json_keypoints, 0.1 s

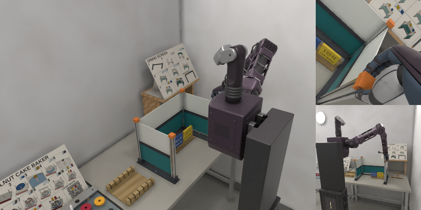R 368 -461 328, 0 0 -100, 100 0 0, 24, tips 12 21 105, 17 58 105, 3 59 105, -10 52 102, -23 53 92. Base. Camera -351 849 1157, 59 -63 -50, -75 -65 -7
{"arm": {"points": [368.9, -460.6, 447.7, 346.3, -460.6, 327.8, 390.7, -460.7, 327.6], "thumb": [12.3, 21.1, 104.6], "index": [17.4, 57.6, 105.4], "middle": [3.5, 58.5, 105.1], "ring": [-10.0, 51.8, 102.3], "little": [-23.3, 53.4, 92.2]}, "base": [0.0, 0.0, 0.000]}

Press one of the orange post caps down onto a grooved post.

{"arm": {"points": [368.8, -458.7, 448.3, 353.4, -458.8, 328.4, 383.3, -458.8, 328.2], "thumb": [13.6, 35.7, 100.7], "index": [17.0, 46.9, 102.5], "middle": [3.6, 54.6, 104.1], "ring": [-10.0, 52.5, 102.3], "little": [-23.2, 54.1, 92.2]}, "base": [0.0, -0.1, 0.000]}
